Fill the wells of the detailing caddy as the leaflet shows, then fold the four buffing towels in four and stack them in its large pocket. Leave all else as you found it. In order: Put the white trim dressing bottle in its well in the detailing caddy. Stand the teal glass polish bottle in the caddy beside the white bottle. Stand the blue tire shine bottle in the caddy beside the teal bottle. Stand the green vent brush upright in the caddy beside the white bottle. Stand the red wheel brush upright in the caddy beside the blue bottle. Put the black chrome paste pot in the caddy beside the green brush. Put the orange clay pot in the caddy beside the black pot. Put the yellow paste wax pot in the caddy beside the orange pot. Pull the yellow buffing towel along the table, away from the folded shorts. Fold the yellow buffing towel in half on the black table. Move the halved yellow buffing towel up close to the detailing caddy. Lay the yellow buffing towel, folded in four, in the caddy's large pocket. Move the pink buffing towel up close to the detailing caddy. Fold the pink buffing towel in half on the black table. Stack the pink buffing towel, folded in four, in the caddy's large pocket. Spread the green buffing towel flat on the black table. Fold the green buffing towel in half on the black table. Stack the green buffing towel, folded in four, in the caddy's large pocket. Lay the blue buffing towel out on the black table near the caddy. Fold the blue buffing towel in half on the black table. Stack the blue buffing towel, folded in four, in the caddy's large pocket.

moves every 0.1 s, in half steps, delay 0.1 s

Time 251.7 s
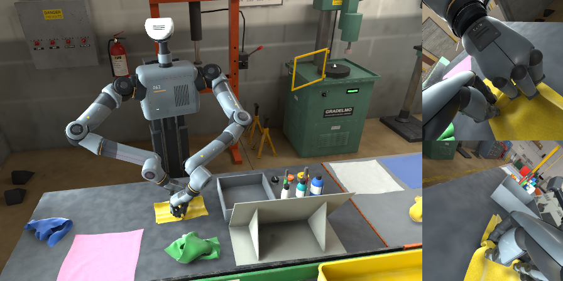C530 R456734526500600499599500513005t516531624i524554625m506552625r487540567e353650539 L459734504500600500599500514000t516466625i524450625m506449625r487460567e529660575

Rt501507498i500497499m500498499 Lt504469487i499516493m500513492
Rt502518495i499492497m500494496r500501498 Lr500500497
Rt504527491i499487495m500490494r500500497 Lr500500497
Rt504528489i499487494m500489493
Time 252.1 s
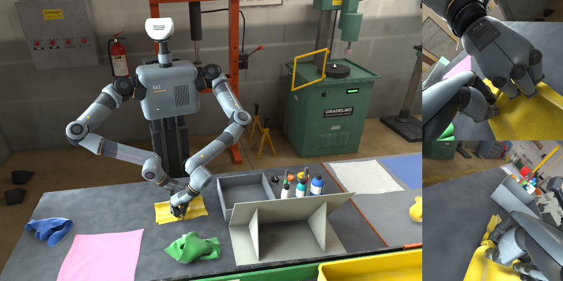C530 R456734526500600499599500513001t515533623i524552624m506550624r487540566e353650539 L459734504500600500599500514000t515463624i524450625m506449625r487460563e529660575

R497506500i499488495m500489494r500500497 Lr500500497
Ri499487495r500500497
Lr500500497
Rt505527489r500500497
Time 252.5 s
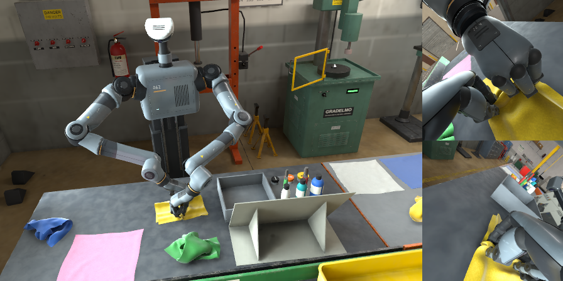C530 R456734526500600499599500513000t515534623i524552624m506550624r487540562e353650539 L459734504500600500599500514000t515463624i524450625m506449625r487460560e529660575

Rm500488494 Lr500499498
Rr500501497
Ri499487494
Rt505528489r500501498 Lr500499499
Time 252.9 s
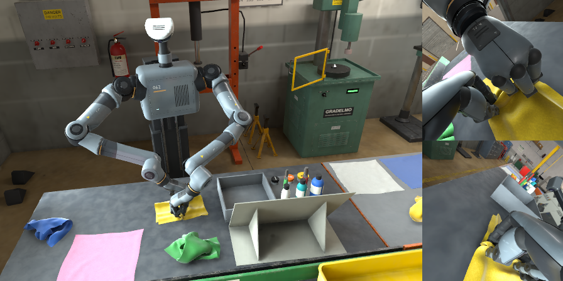C530 R456734526500600499599500513000t515534624i524551624m506550624r487541559e353650539 L459734504500600500599500514000t515463624i524450625m506449625r487459558e529660575

R497504500r500501498 L501504498
R499498502 L501500498r500499499
R500490500r500501499 L501490498r500499499
R500482500m500488493 L501482498
R499476502 L503476500
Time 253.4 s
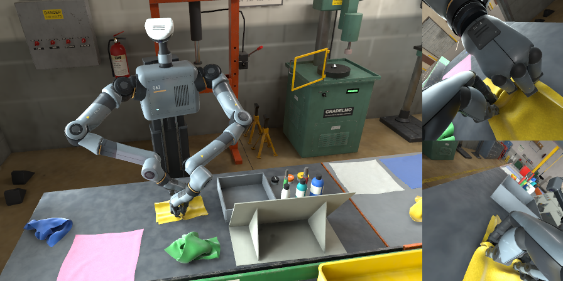C530 R456733526500600500599500513000t515534624i524551624m506550624r487542556e353650539 L459733503500600500599500514000t515463624i524450625m506450625r486458556e529659575

R500474503 L502472501
R502472501 L500470500
R502468501 L500470500
R502466501 L504466498
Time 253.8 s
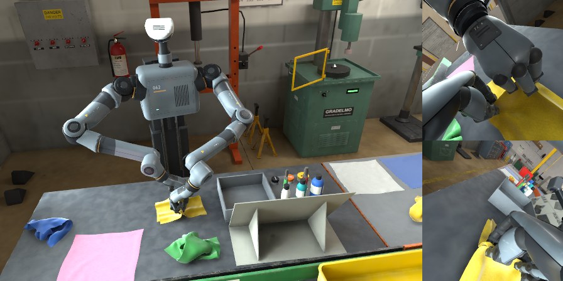C530 R456727527500600500599500513000t515534624i524551624m506550624r486542556e351647539 L459727503500600500599500514000t515463624i524450625m506450625r486457556e532657575

R504462501 L506462499
R507458501 L504458501
R507456503 L507456501
R506458502 L507458501
